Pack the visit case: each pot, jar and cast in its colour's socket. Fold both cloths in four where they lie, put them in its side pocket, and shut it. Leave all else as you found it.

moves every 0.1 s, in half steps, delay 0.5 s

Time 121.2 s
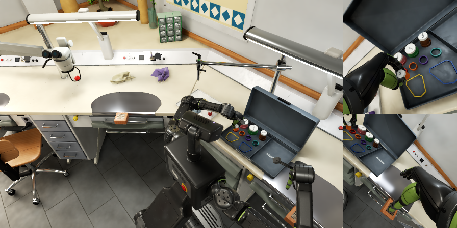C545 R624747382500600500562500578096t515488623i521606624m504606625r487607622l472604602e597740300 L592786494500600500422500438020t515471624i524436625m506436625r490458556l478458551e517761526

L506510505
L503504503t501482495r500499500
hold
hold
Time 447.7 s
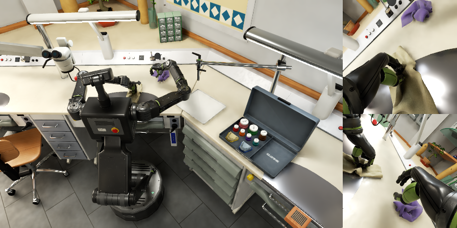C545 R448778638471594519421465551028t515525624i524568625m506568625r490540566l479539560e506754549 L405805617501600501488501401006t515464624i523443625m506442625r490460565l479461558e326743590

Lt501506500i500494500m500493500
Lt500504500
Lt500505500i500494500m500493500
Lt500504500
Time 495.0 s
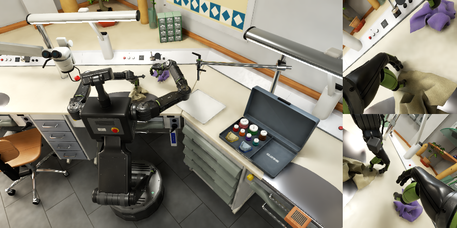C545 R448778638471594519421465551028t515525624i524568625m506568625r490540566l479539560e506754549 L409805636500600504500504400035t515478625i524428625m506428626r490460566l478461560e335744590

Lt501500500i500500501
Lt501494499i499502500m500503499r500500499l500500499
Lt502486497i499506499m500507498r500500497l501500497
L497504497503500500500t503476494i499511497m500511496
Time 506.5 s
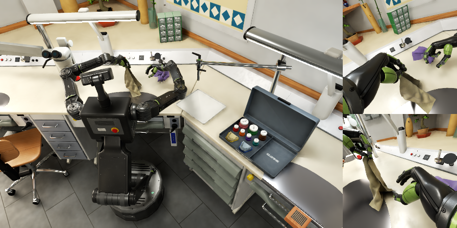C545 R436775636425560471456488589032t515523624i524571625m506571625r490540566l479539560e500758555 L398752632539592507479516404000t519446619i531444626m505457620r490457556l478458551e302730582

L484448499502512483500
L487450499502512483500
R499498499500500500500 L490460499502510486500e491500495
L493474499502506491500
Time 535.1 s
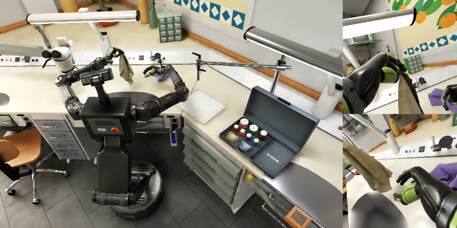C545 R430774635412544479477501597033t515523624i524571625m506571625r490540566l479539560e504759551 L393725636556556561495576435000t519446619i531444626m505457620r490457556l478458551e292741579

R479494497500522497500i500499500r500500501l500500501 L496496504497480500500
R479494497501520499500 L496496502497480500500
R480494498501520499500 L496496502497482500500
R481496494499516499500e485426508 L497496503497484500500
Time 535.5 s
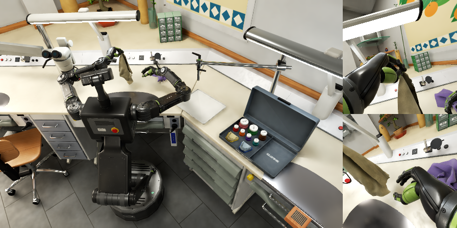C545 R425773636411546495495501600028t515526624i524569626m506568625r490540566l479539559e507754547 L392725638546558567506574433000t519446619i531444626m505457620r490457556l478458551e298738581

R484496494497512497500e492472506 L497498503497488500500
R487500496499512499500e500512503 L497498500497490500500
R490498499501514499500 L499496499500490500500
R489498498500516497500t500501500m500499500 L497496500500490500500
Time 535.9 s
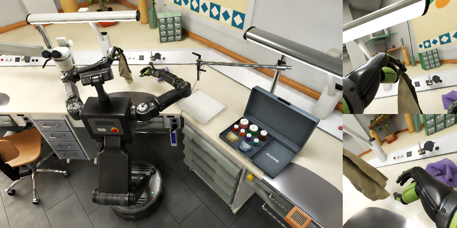C545 R421773637412547509511500599029t515525624i524569625m506569625r490540567l479539560e507741547 L391725639536559572515572433000t519446619i531444626m505457620r490457556l478458551e304736584

R484496499500520497500 L497494500500490500500
R482496500500520497500 L499498499497494500500
R486494498501516499500
R491496498
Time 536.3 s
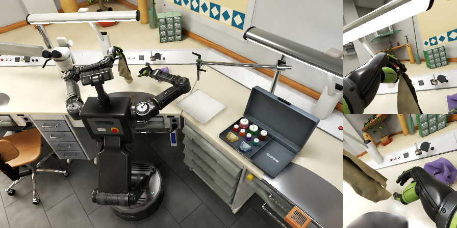C545 R419773636414549517520501598029t515525624i524569625m506569625r490540567l479539560e506740548 L391725640530561574521571433000t519446619i531444626m505457620r490457556l478458551e307735585

hold
R497498497500500500500
hold
hold
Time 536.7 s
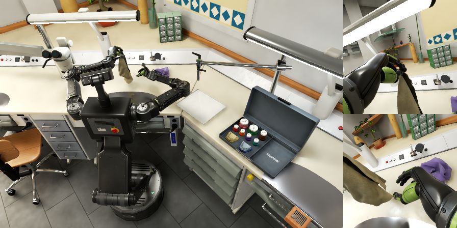C545 R416772637418550529533500594027t515526624i524569625m506568625r490540567l479539560e505747550 L391725640526562574524570433000t519446619i531444626m505457620r490457556l478458551e310734585

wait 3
R494498500
R487498502
R479500503
R473502503
R472502504
R472500504
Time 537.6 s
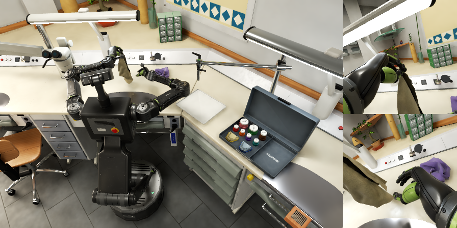C545 R416772637418550529534500594027t515526624i524569625m506568625r490540567l479539560e505748550 L391725640526562574524570433000t519446619i531444626m505457620r490457556l478458551e310734585

R472502504e481500521
R473502503
R479500503
R486500501
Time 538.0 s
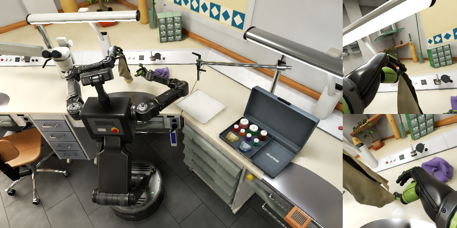C545 R411773638418550529534500594027t515526624i524569625m506568625r490540567l479539560e502749554 L391725640526562574524570433000t519446619i531444626m505457620r490457556l478458551e310734585

hold
hold
hold
hold
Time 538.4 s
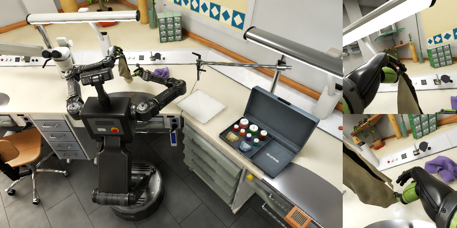C545 R406774639418550529534500594027t515526624i524569625m506568625r490540567l479539560e498749558 L391724640526562574524570433000t519446619i531444626m505457620r490457556l478458551e310734585

hold
hold
R501498499
hold
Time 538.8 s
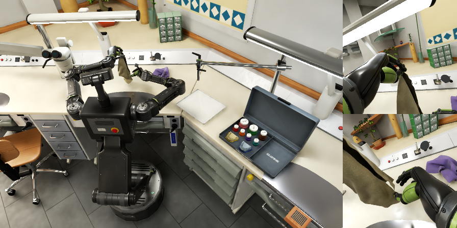C545 R405774640419550529534500594027t515526624i524569625m506568625r490540567l479539560e498750558 L391725640526562574524570433000t519446619i531444626m505457620r490457556l478458551e309734585

hold
hold
hold
hold
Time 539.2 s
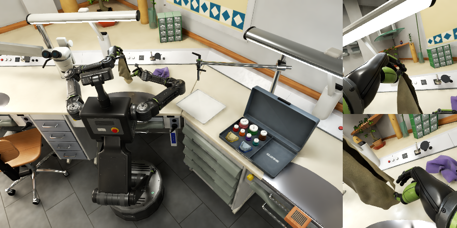C545 R405774640419550529534500594027t515526624i524569625m506568625r490540567l479539560e498750558 L391725640526562574524570433000t519446619i531444626m505457620r490457556l478458551e309734585

hold
hold
hold
hold
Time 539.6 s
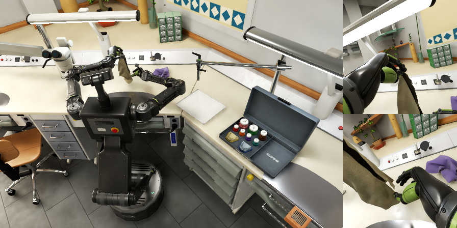C545 R405774640419550529534500594027t515526624i524569625m506568625r490540567l479539560e498750558 L391725640526562574524570433000t519446619i531444626m505457620r490457556l478458551e309734585

hold
hold
R497500497500506500500i500499500 L499498499501498499500
R494500497500512500500r500500499 L499498499501494499500
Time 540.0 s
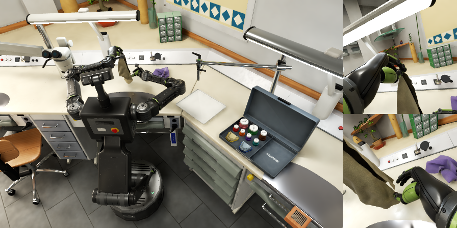C545 R405774640419550529534500594027t515526624i524569625m506568625r490540567l479539560e498750558 L391725640526562574524570433000t519446619i531444626m505457620r490457556l478458551e309734585

R491502498500516500500t500505499i500497499m500497499l500500499 L500498497500492500500
R490502496500522500500t500499500i500499500m500499500 L501496496500490500500
R490502496500524500500t500503499i500498499m500498499 L500498497500490500500
R490500496500526500500t500498500i500501500m500501500e476506521 L500498497501490501500
R490500496500526500500t500504500i500499500m500498500 L500498497501488501500
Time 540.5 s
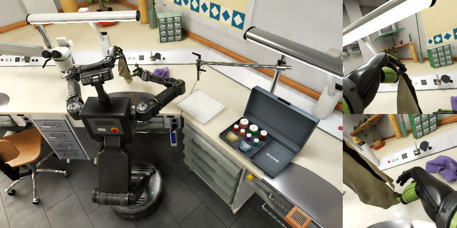C545 R405774640419550532537500593027t515526624i524568625m506568625r490540567l479539560e497751559 L391724641526561575525571434000t519446619i531444626m505457620r490457556l478458551e310734586

R488500495500524500500t500500501m500499501 L500498497500488500500e520488502
R488502495500524500500t500505499i500498499m500497499 L501498496500490500500
R489502498500526500500t500499500i500501500m501500500 L501496496500490500500
R489502498500526500500i500500501m500501500e459518525 L500498497500492500500
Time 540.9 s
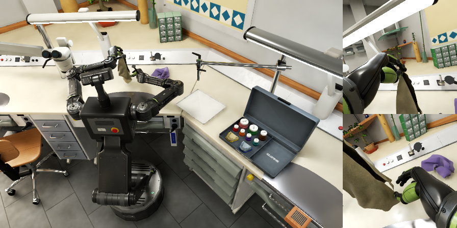C545 R403775640425550544551500586023t515528624i524566625m506566625r490540566l478539559e493753562 L391724641521561576529571436000t519446619i531444626m505457620r490457556l478458551e314733586

R489502498501524499500t500498501i500500501m500501501e459528522 L500498497500494500500
R491502498501518499500e468532515
R494500497500512500500e479524508
hold
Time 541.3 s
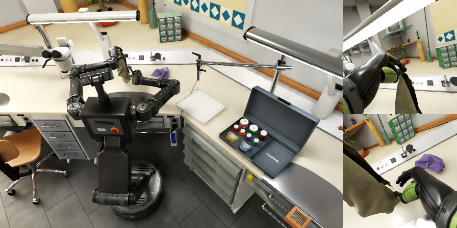C545 R402776640435550557566500575019t515531624i524565624m506564625r490540566l478539559e486755567 L391724640514561578534571438000t519446619i531444626m505457620r490457556l478458551e318731587

hold
hold
hold
L499498499
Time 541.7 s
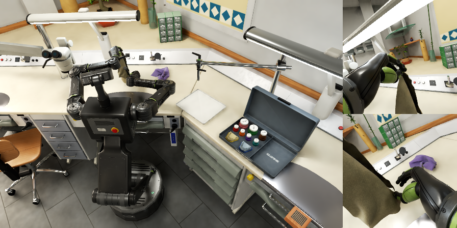C545 R400776640445550567577500564022t515529624i524565625m506565625r490540566l478539559e479761571 L391724640511561578537571440000t519445619i531444626m505457620r490457556l478458551e319730587

hold
hold
hold
hold
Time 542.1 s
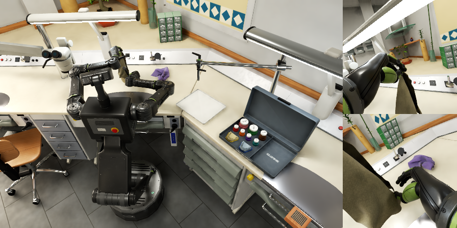C545 R400776640446550567578500563021t515529624i524565625m506565625r490540566l478539559e479761571 L391724640511561578536571440000t519445619i531444626m505457620r490457556l478458551e319730587

hold
hold
hold
hold
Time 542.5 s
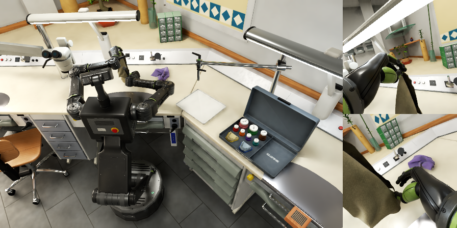C545 R400776640446550568578500563021t515529624i524565625m506565625r490540566l478539559e479761571 L391724641511561578536571440000t519445619i531444626m505457620r490457556l478458551e319730587

hold
hold
hold
hold
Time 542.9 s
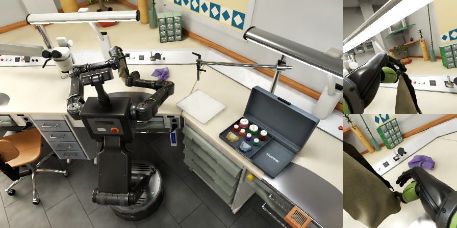C545 R400776640446550567578500563021t515529624i524565625m506565625r490540566l478539559e479761571 L391724641511561578536571440000t519445619i531444626m505457620r490457556l478458551e319730587

hold
hold
hold
hold
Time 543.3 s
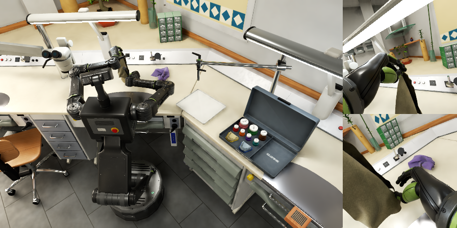C545 R400776640446550567578500563021t515529624i524565625m506565625r490540566l478539559e479761571 L391724641511561578536571440000t519445619i531444626m505457620r490457556l478458551e319730587

hold
hold
hold
hold
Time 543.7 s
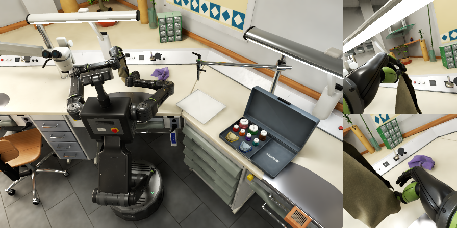C545 R400776640446550567578500563021t515529624i524565625m506565625r490540566l478539559e479761571 L391724641511561578536571440000t519445619i531444626m505457620r490457556l478458551e319730587

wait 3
R497498503
R493498507
R491496510
R491496510
R493496510
R496496510
R498496509
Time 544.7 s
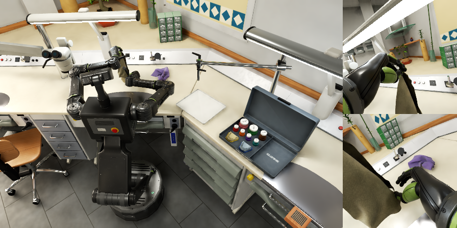C545 R400776641446550568578500563021t515529624i524565625m506565625r490540566l478539559e478761571 L391724640511561578536571440000t519445619i531444626m505457620r490457556l478458551e319730587

R499498510
R499500510
R499500510
R499500510
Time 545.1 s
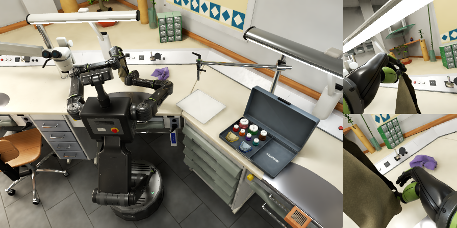C545 R398776644446550567578500563021t515529624i524565625m506565625r490540566l478539559e476761572 L391724641511561578536571440000t519445619i531444626m505457620r490457556l478458551e319730587

R500502508
R500504508
R500504508
R499504510
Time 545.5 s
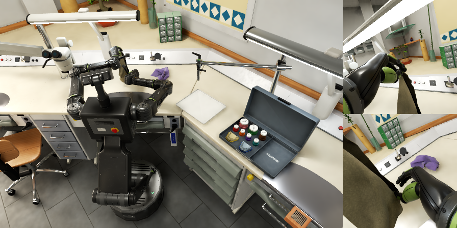C545 R398776646446550567578500563021t515529624i524565625m506565625r490540566l478539559e475761573 L391724641511561578536571440000t519445619i531444626m505457620r490457556l478458551e319730587

R499502507
R500500503
hold
hold
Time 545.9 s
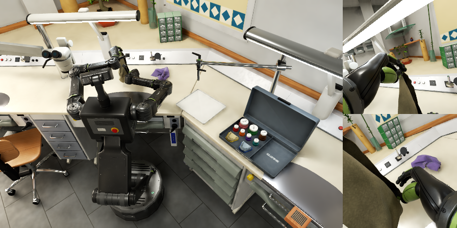C545 R398777649446550567578500563021t515529624i524565625m506565625r490540566l478539559e474762573 L391724641511561578536571440000t519445619i531444626m505457620r490457556l478458551e319730587

hold
hold
hold
R499498499
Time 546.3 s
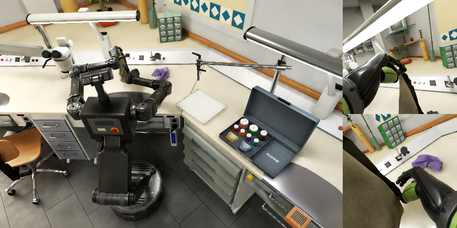C545 R398778650446550567578500563021t515529624i524565625m506565625r490540566l478539559e474762573 L391724641511561578536571440000t519445619i531444626m505457620r490457556l478458551e319730587

hold
hold
hold
hold
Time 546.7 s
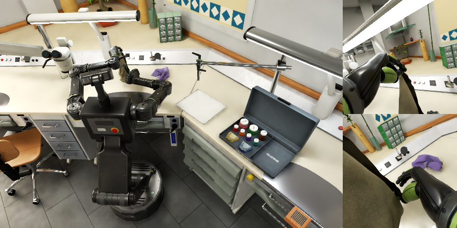C545 R398778650446550567578500563021t515529624i524565625m506565625r490540566l478539559e474762573 L391724641511561578536571440000t519445619i531444626m505457620r490457556l478458551e319730587

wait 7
R504498514e497492503
R507498528
R505496521
hold
hold
hold
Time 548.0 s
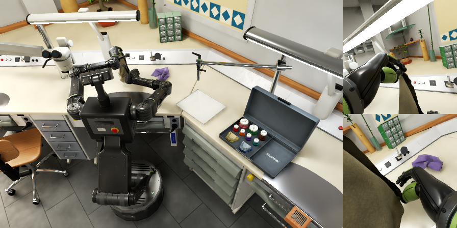C545 R398778652446550568578500563021t515529624i524565625m506565625r490540566l478539559e474761573 L391724640511561578536571440000t519445619i531444626m505457620r490457556l478458551e319730587

hold
hold
hold
hold
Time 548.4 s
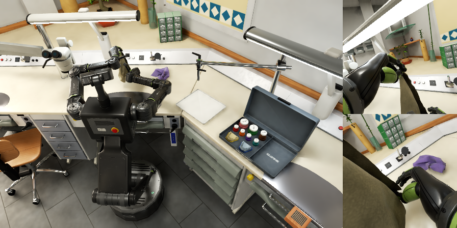C545 R399778655445550567578500563021t515529624i524565625m506565625r490540566l478539559e473761573 L391724641511561578536571440000t519445619i531444626m505457620r490457556l478458551e319730587

hold
hold
hold
hold
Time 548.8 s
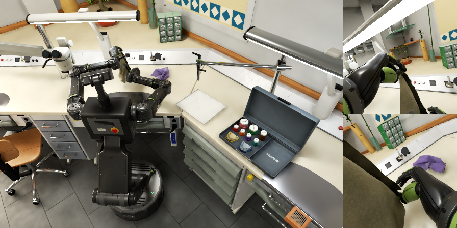C545 R399778655446550567578500563021t515529624i524565625m506565625r490540566l478539559e473761573 L391724641511561578536571440000t519445619i531444626m505457620r490457556l478458551e319730587

hold
hold
hold
hold
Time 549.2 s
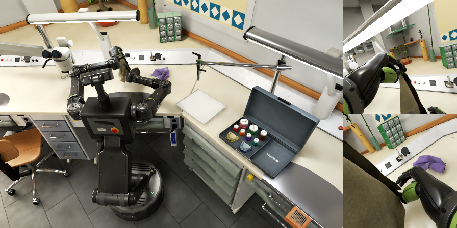C545 R399778655446550568578500563021t515529624i524565625m506565625r490540566l478539559e473761573 L391724641511561578536571440000t519445619i531444626m505457620r490457556l478458551e319730587

hold
hold
hold
hold
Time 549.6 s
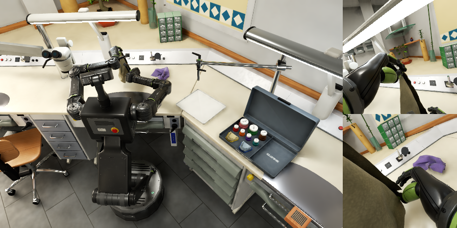C545 R399778655446550567578500563021t515529624i524565625m506565625r490540566l478539559e473761573 L391724641511561578536571440000t519445619i531444626m505457620r490457556l478458551e319730587

hold
Rt500501500i500499500m500498500
R497498500t500504499i500498499m500498499
R495500503t501511497i499495498m500495498r500500498l501500499
R493500505t500504499i500498500m500498499r499500500l501500500
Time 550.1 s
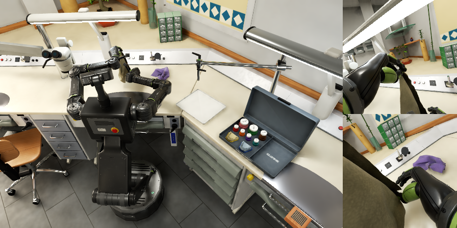C545 R399778655446550567578500563021t515529624i524565625m506565625r490540566l478539559e473761573 L391724641511561578536571440000t519445619i531444626m505457620r490457556l478458551e319730587

R495500503t501513496i499494499m500493498r500500499l500500499
R497498500t502522490i499489496m499489495r500500497l500500498
Rt499495502i501500501m500501502r500500501l500500501
Rt500498501i500499500m500501501r500500501l500500501
Rt502510496i499492497m500495498r500501499l500501499
Rt504526487i497485494m499486493r500500497l501501497
